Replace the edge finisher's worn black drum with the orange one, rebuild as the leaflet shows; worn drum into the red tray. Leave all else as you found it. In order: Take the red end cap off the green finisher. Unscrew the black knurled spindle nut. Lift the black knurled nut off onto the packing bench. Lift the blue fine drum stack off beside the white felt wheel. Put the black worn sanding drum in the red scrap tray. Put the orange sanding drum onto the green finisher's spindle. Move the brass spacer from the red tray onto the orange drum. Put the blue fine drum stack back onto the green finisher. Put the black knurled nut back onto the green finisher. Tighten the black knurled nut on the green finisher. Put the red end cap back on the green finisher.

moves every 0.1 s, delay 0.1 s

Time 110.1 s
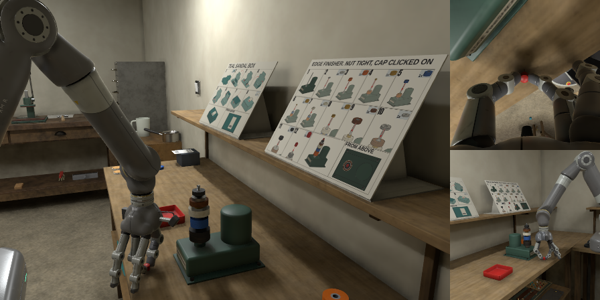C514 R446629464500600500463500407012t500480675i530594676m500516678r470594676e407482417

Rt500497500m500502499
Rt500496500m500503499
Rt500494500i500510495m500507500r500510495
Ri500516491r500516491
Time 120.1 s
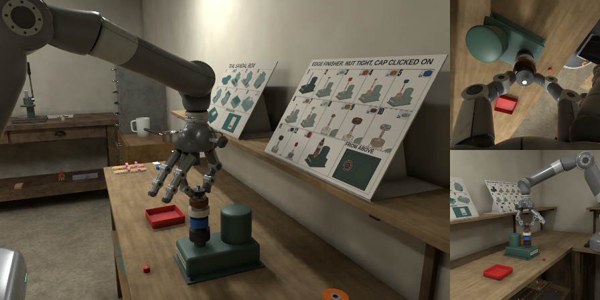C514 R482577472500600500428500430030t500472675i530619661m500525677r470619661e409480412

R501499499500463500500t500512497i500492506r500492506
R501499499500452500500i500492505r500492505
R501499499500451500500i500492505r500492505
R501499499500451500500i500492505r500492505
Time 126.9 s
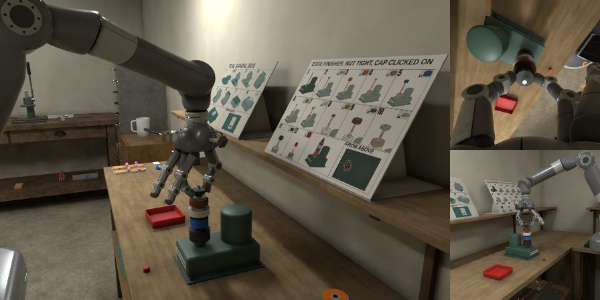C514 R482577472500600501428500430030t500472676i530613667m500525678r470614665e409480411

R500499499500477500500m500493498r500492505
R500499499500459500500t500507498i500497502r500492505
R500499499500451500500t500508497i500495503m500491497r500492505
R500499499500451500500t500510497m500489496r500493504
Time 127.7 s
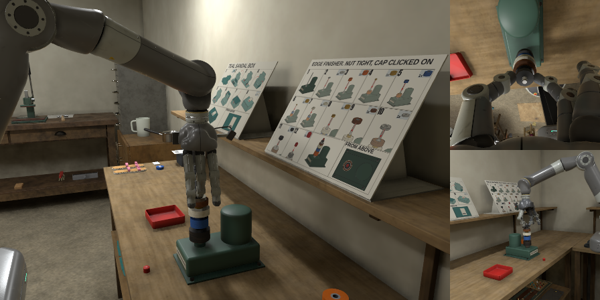C514 R482577472500600500539500408030t500472676i530601674m500525678r470598675e412480408

R501499499500451500500r500497501
R501499500500451500500i500497501
R501499500500451500500
R501499499500450500500i500497501
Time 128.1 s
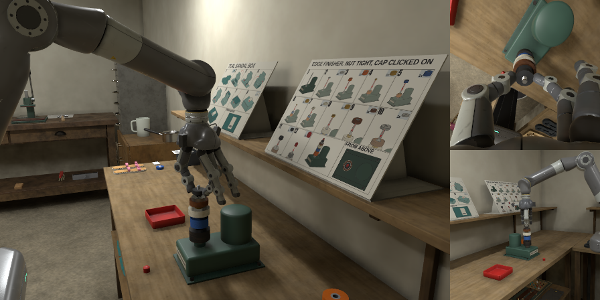C514 R482577473500600500592500460029t500472676i530596676m500525678r470595676e414480406

R500499499500450500500
R500499500500451500500
R501499500500451500500
R501499500500451500500
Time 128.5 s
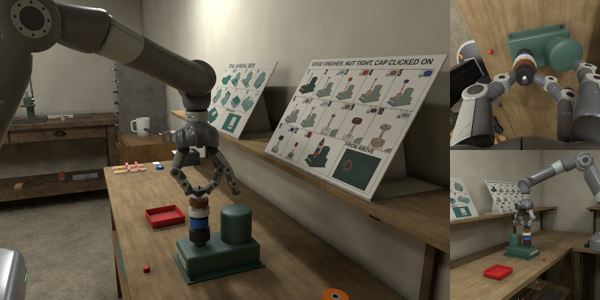C514 R482577473500600500594500535029t500472676i530595676m500525678r470594676e416480404

R500499500500451500500e507500493
R500499500500451500500
R500499500500451500500
R500499500500451500500
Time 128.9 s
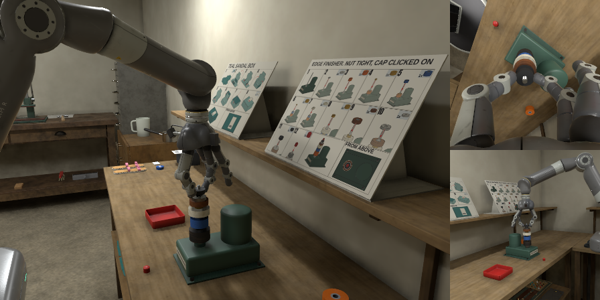C514 R482577473500600500544500590029t500472676i530595676m500525678r470594676e419480401

R500499500500451500500
R500499500500450500500
R500499500500451500500
R500499500500451499500
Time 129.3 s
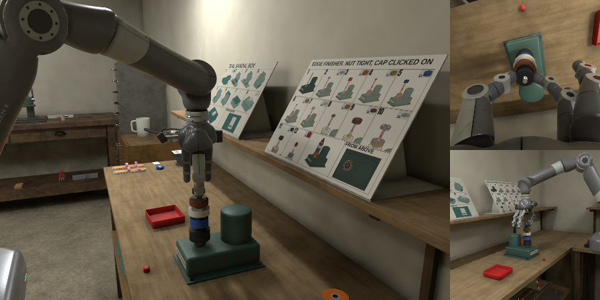C514 R482576473500600500469500595029t500472676i530595676m500525678r470594676e421480399

R500499500500451499500
R500499500500451500500t500509497m500488496
R500499500499451500500t500503499m500497499
R499499500499455500500t500499500m500501500
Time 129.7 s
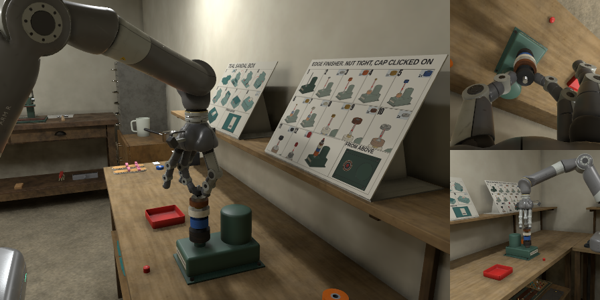C514 R482576472500600500412500548030t500473676i530595676m500526678r470594676e423481397

R499500500500474500500t500498500m500502500
R500500500500492500500t500497500m500503500
Rt500496500i500502499m500504500r500502499
Rt500493500i500515492m500506500r500515492
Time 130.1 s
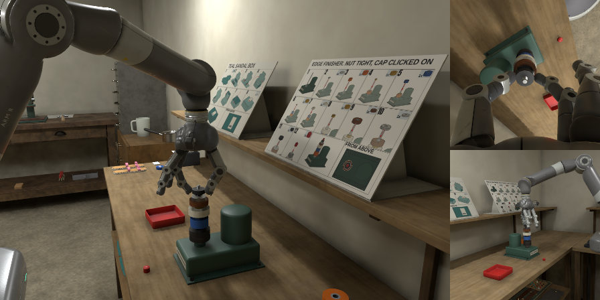C514 R482576472500600500401500517036t500469676i530595676m500529678r470595676e424481397

R500500499500502500500t500495500i500520489r500517491
R500500499500518500500i500520488r500516490
R500500500500537500500i500515489r500515489
R500500501500547500500i500510492r500513491
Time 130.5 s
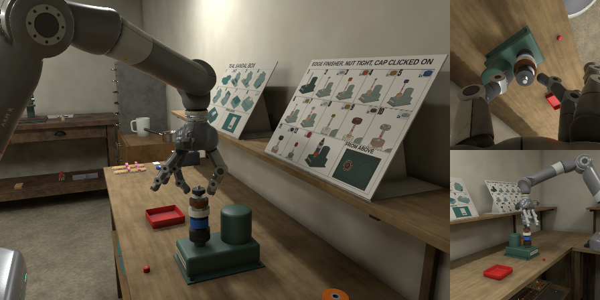C514 R482576472500600500407500536046t500464676i530617664m500534678r470612666e423481398

R500500500500549500500
R500499500501549500500i500505496r500505496
R500499500500549500500
R500500499500549500500
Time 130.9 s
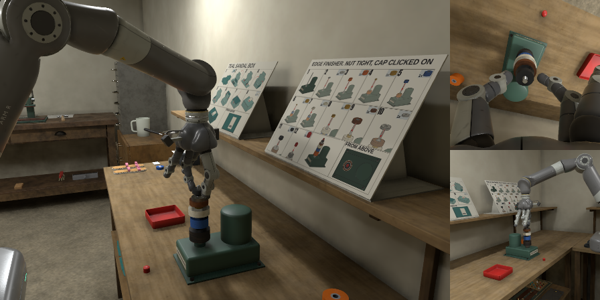C514 R482576473500600500457500590047t500464676i530623658m500534678r470624658e421480400

R500500500500549500500i500502498
R500500500500549500500
R500500500500549500500
R501500499500549500500
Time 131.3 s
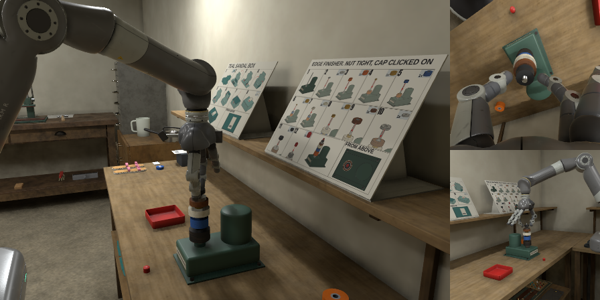C514 R482576473500600500531500595047t500464676i530623659m500534678r470624657e419480402

R500500499500549500500
R500500500501549500500i500503497
R500500500500549500500
R500499499500549500500
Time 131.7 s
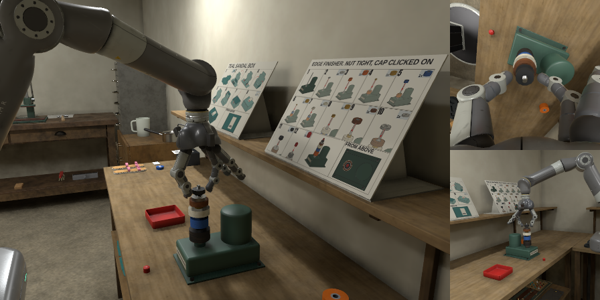C514 R482576472500600500588500547047t500464676i530623659m500534678r470624657e417480404

R500500500500548500500
R499500500500548500500
R500500500500549500500
R500500499500549500500
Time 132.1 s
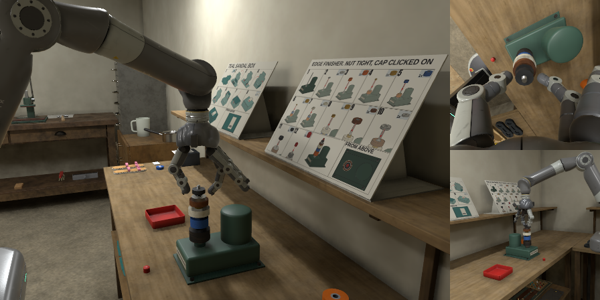C514 R482576472500600500596500473047t500464676i530622659m500534678r470624657e415480406

R499500499500549500500
R499500500500549499500
R500499500500549499500
R500499500500549500500
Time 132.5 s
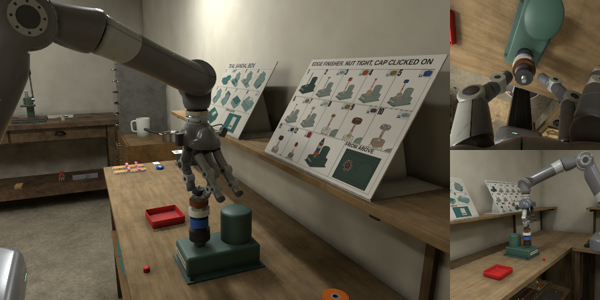C514 R482576472500600500551500414047t500464676i530622659m500534678r470624657e412479408

R500500500500549500500
R500501500500548500500
R499500500500548500500t500503500i500502498m500497500
R500500500500549500500t500512500m500489500
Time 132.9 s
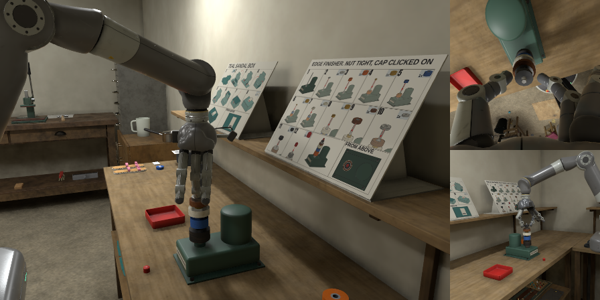C514 R482576472500600500477500403047t500464676i530622659m500534678r470624657e410480410

R500500500500548500500t500513500m500488500
R500500500500532500500t500502499m500497499
R500500499500512500500t500503498i500501499m500495498r500497502
R500500499t500507496i500498502m500488495r500493506
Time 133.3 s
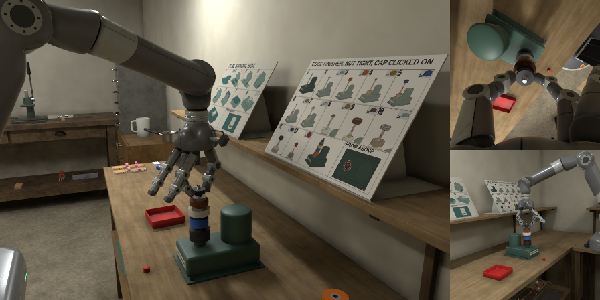C514 R482576472500600500428500431033t500470676i530621660m500527678r470624657e409480412

Rt500511496i500494505m500485494r500492506
R500499500500498500500i500492506m500486495r500492506
R500499500500482500500t500512497i500492506m500485495r500492506
R500499500500463499500i500494505r500492505
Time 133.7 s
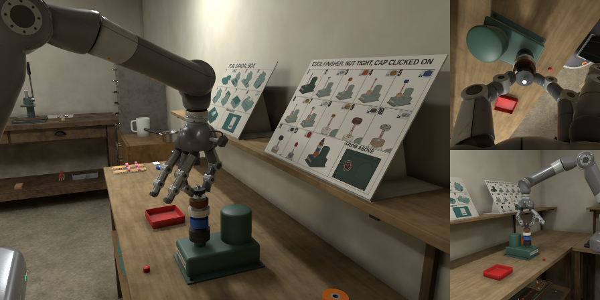C514 R482577472500600500431500427030t500472675i530614666m500525677r470615664e409480411

R500499499500453499500i500494504r500492505
R500499499500450500500t500511497i500496503r500492505
R500499499500451500500r500492505
R500499499500451500500r500492505
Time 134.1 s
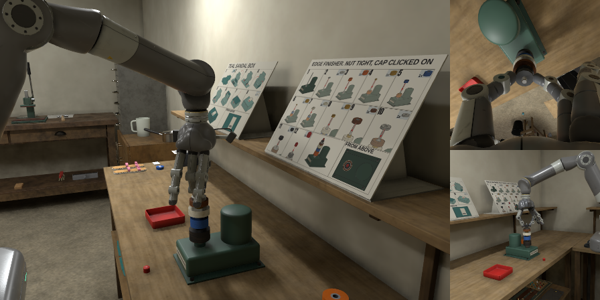C514 R482576472500600500496500400029t500472675i530606672m500525677r470605671e411479409

R500499499500451500500r500491504
R500499500500451500500
R500499500500450500500
R500499499500451500500e507501493
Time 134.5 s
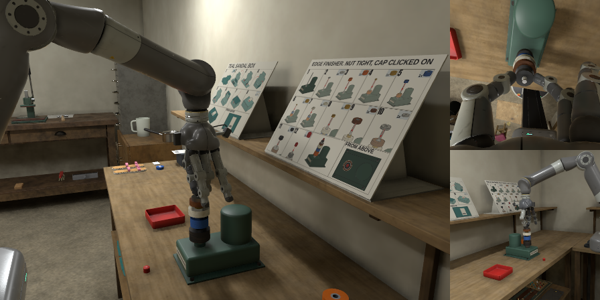C514 R482576472500600500566500425029t500472676i530607671m500525677r470595676e413479407

R500499499500451500500
R500499499500451500500
R500499500500451500500
R500499500500451500500
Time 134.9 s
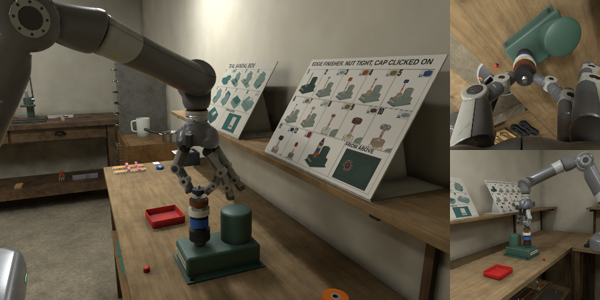C514 R482576473500600500600500491029t500472676i530607671m500525677r470595676e416480405

R500499499500451500500
R500499500500451500500
R500499500500450500500
R500499499500451500500
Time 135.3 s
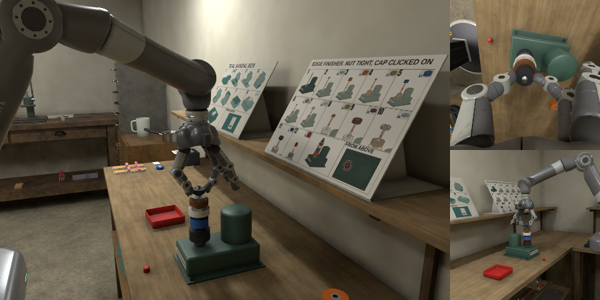C514 R482576473500600500578500563029t500472676i530607671m500525677r470595676e418480403

R500499500500451500500
R500499500500451499500
R500499500500451499500
R500499500499451500500
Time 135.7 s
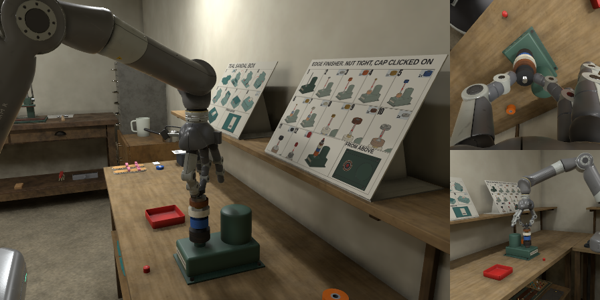C514 R482576473500600501513499599029t500472676i530607671m500525677r470595676e419480401

R500499500499451500500
R500499500500451500500
R500499499500451500500
R500499500500450500500t500509497m500487496
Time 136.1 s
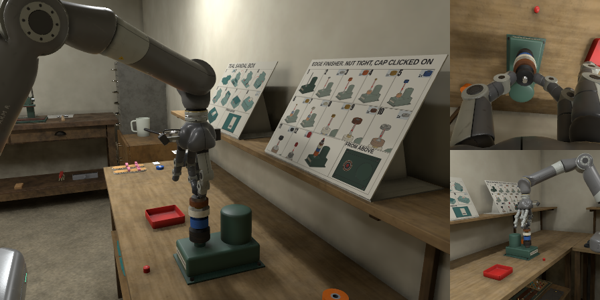C514 R482576473500600500441500581029t500472676i530607671m500525677r470595676e421480399

R500499500500450500500t500504499m500494499
R500499499500453500500t500499500m500501500
R500499500500468500500t500498500m500502500
Rt500497500m500503500
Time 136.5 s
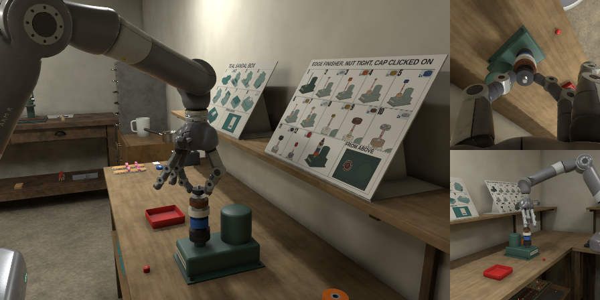C514 R482576472500600500402500522032t500471676i530607671m500527678r470595676e424481397

Rt500496500m500503500
R500501500500500500500t500494500i500507495m500505500r500512494
Rm500505500r500520489
R500500499i500513490
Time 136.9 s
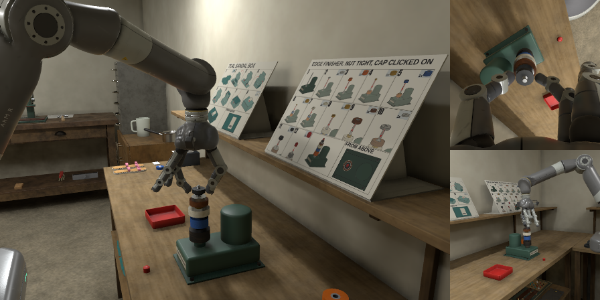C514 R482576473500600500401500517042t500466676i530610669m500531678r470601673e424481397

R500500499500514500500i500510492r500514490
R500500500500534500500i500506495r500512491
R500500501500546500500i500505496r500509493
R500499501500549500500
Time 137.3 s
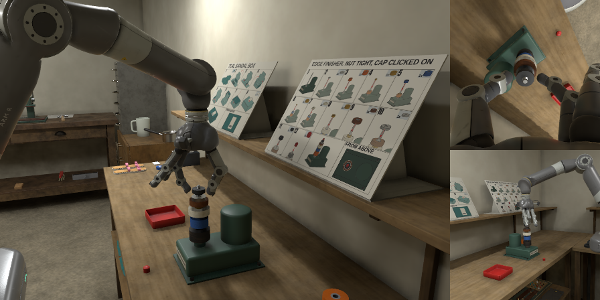C514 R482576472500600500413500549046t500464676i530617664m500534678r470621660e422481398

R500499500500549500500r500502498
R500499499500549500500i500505495
R500500500500549500500
R500500500500549500500i500504496
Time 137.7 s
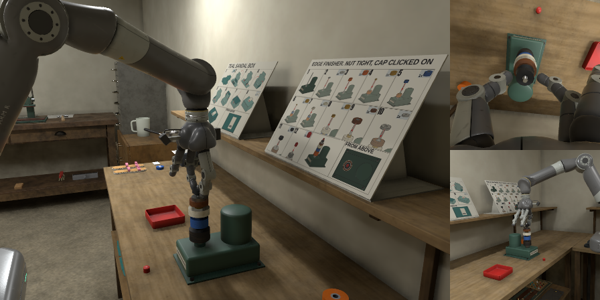C514 R482576473500600500471500596046t500464676i530621660m500534678r470624657e420480400

R500500500500549500500i500503497
R500500500500549500500i500503497
R500500499500549500500
R500500499501549500500i500503497
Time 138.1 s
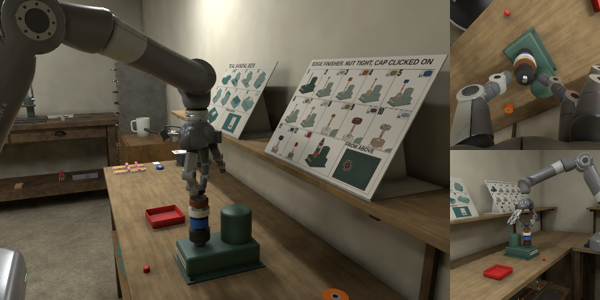C514 R482576473500600500545500589046t500464676i530619662m500534678r470624657e418480403

R500500500501549500500i500503497
R500500500500549500500i500506495
R500500500500549500500
R500499499500549500500i500505496
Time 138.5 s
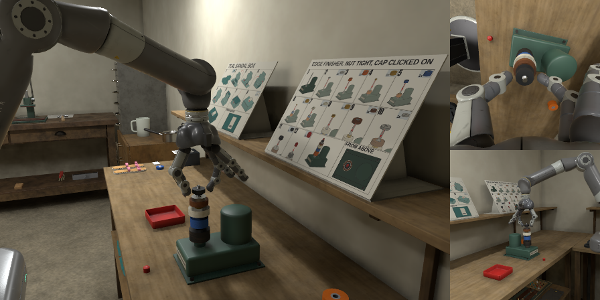C514 R482576473500600500594500533046t500464676i530620661m500534678r470624657e416480404

R500499499500549500500i500503497
R500500500500548500500
R500500500500549500500
R500500500500549500500
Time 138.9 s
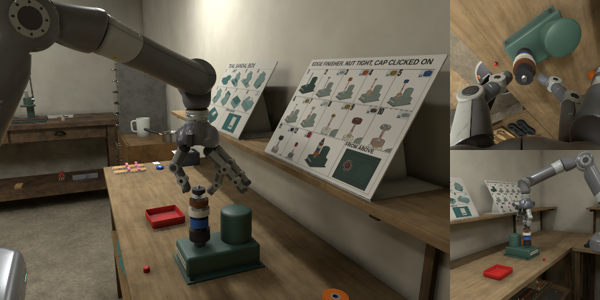C514 R482576472500600500591500459046t500464676i530624657m500534678r470624657e414480406

R499500500501549500500
R499500500500548500500
R500500499500548500500
R500500500500549500500
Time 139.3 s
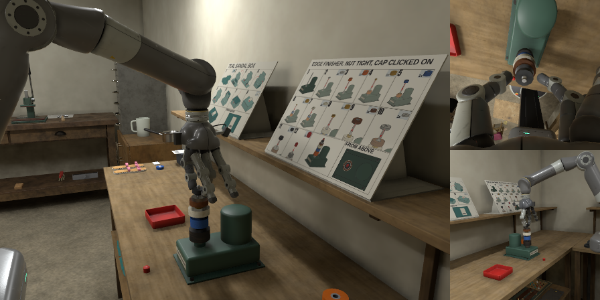C514 R482576472500600500538500407046t500464676i530625657m500534678r470624657e412480408

R500500500500549500500
R499500500500549500500t500501500
R499500500500549500500t500509500m500491500e497499502
R500500500500549500500t500512500m500488500
